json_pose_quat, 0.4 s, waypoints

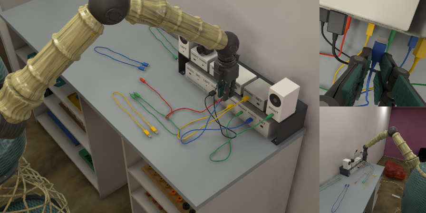R 810 -517 1004, 4 -2 -100, -6 -100 1, 15. Base. Camera -214 -1402 2202, 45 57 -68, 76 -65 -4
{"arm": {"position": [0.810, -0.517, 1.004], "rotation": [0.007, 0.999, -0.028, 0.023], "gripper": 0.015}, "base": [0.000, 0.000, 0.000]}

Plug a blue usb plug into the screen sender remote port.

{"arm": {"position": [0.815, -0.510, 1.002], "rotation": [0.009, 0.999, -0.029, 0.019], "gripper": 0.000}}
